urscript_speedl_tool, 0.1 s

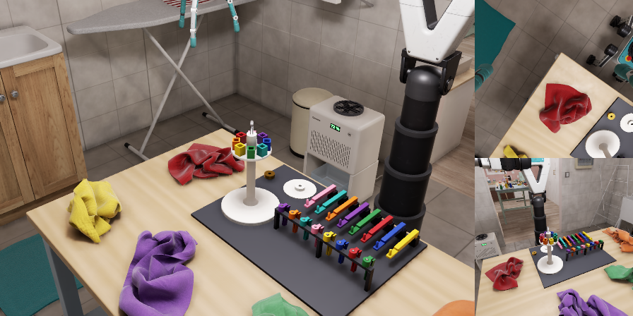R -96 462 1384, 0 100 0, 72 0 -69, 175, tips 0 -96 200, 83 48 200, -83 48 200. Base. Camera 803, 0 54 84, 100 0 0

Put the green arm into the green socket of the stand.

speedl(in_tool([-0.013, 0.012, 0.007, 0.00, 0.00, 0.00]), a=5)
rq_move(0)
set_thumb([0.000, 0.000, 0.000])
set_index([0.000, 0.000, 0.000])
set_middle([0.000, 0.000, 0.000])
set_base([0.000, 0.000, 0.00])
